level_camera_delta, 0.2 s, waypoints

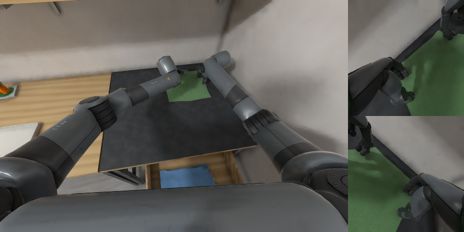R 175 565 637, 0 100 -1, -24 1 97, 45, tips 16 16 124, 26 78 125, 6 78 124, -13 41 67. L -24 565 608, 0 100 0, 7 0 -100, 45, tips 17 -16 123, 26 -78 125, 6 -78 124, -13 -40 66. Base. Head -3 57. Camera 1389, 0 84 54, 100 0 0

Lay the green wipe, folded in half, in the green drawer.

R500508501501499501500t500501500i500500500m500499501r500500500 L500507500500500500499t500500500i500500500m500501500r500500500 B501500500
